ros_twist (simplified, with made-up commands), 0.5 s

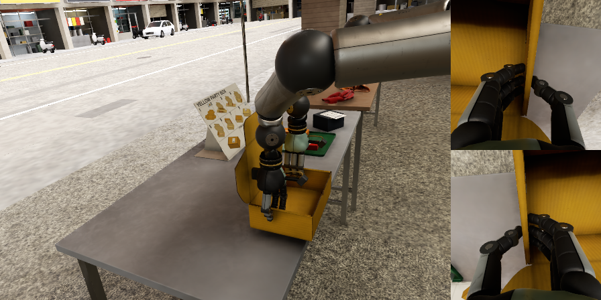R 549 -118 94, 1 0 -100, 0 100 0, 5, tips 0 -12 145, 23 11 146, 0 11 147, -23 11 146. L 551 140 89, 2 2 -100, 0 100 2, 5, tips 0 13 145, 23 -9 147, 0 -9 147, -23 -9 147. Base. Camera 279 852 614, 45 -80 -39, -89 -45 -9

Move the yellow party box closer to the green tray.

right_twist: {linear: {x: 0.003, y: -0.004, z: -0.002}, angular: {x: 0.00, y: 0.00, z: 0.00}}
right_gripper: {position: 0.000}
right_thumb: {thumb_x: 0.000, thumb_y: 0.000, thumb_z: 0.000}
right_index: {index_x: 0.000, index_y: 0.000, index_z: 0.000}
right_middle: {middle_x: 0.000, middle_y: 0.000, middle_z: 0.000}
right_ring: {ring_x: 0.000, ring_y: 0.000, ring_z: 0.000}
left_twist: {linear: {x: 0.003, y: -0.004, z: -0.001}, angular: {x: 0.00, y: 0.00, z: 0.00}}
left_gripper: {position: 0.000}
left_thumb: {thumb_x: 0.000, thumb_y: 0.000, thumb_z: 0.000}
left_index: {index_x: 0.000, index_y: 0.000, index_z: 0.000}
left_middle: {middle_x: 0.000, middle_y: 0.000, middle_z: 0.000}
left_ring: {ring_x: 0.000, ring_y: 0.000, ring_z: 0.000}
cmd_vel: {linear: {x: 0.159, y: -0.187}, angular: {z: -0.001}}
